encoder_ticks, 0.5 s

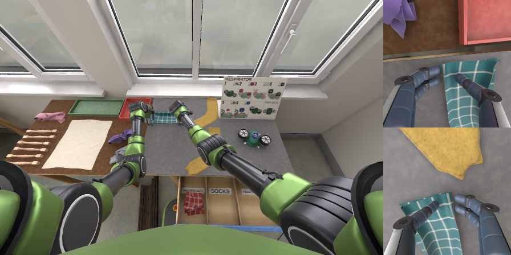R joints -30 42 40 -29 -52 -132, 682 75 784, -1 0 -100, -99 11 1, 29, tips 0 -24 146, 12 22 147, -12 22 147. L joints 9 25 68 16 -56 155, 682 292 784, 0 0 -100, 98 -20 0, 29, tips 0 23 145, 12 -22 147, -12 -23 147. Torso joints 609. Base. Head 0 57. Camera 105 2 1601, 54 0 -84, 0 -100 0
1709,2522,2506,1718,1458,550,29,0,-24,146,12,22,147,-12,22,147,2151,2333,2827,2228,1407,3809,29,0,23,145,12,-22,147,-12,-23,147,609,0,0,2048,2049,2699

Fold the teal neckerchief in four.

1709,2525,2489,1712,1471,560,29,0,-24,146,12,23,147,-12,23,147,2151,2332,2819,2230,1416,3806,29,0,24,145,12,-23,147,-12,-23,147,609,0,0,2048,2049,2699
